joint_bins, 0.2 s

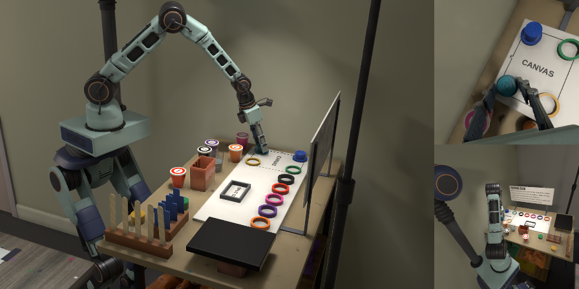R joints -39 41 10 100 -8 20 -4, 435 454 48, 20 30 -93, 83 -55 0, 55. Torso joints 328. Base. Camera 1317 -922 775, -57 71 -41, 77 64 2

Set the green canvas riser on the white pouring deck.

128 128 128 128 128 128 128 121 128 128 128 128
